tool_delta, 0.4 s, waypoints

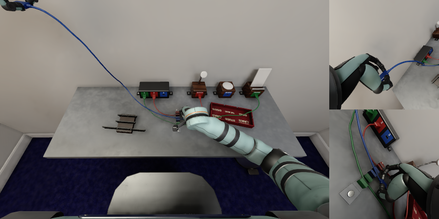R 105 554 300, 10 100 0, -10 1 99, 1, tips 15 29 90, 22 47 91, 5 38 52. L -287 108 321, -2 100 0, -18 0 -98, 5, tips 16 -26 91, 17 -50 91, 6 -38 53. Base. Head 0 50. Camera 556, 0 84 54, 100 0 0

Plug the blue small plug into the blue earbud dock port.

R500499500500500500499t503508497i495491494m500500500 L509506510501514504495t501490496i501509495m500500500 B500500500
